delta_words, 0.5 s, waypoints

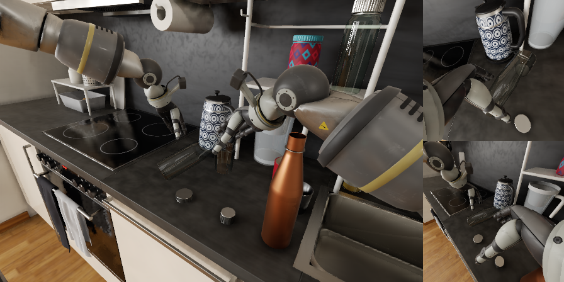R 23 192 418, -62 78 9, 15 0 99, 81, tips 13 -10 103, 18 89 104, 3 90 105, -11 90 102, -24 88 86. L -85 263 604, 31 91 -26, -6 -26 -96, 81, tips 12 9 104, 18 -85 106, 3 -88 105, -11 -89 102, -23 -85 87. Camera 433, 1 43 90, 100 -3 0

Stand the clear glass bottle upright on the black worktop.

R right 0 L left 3 down 28 away 48 tipnear 5 ccw 13 tipright 9t500501499i500496499m500499500r500499500l500497498
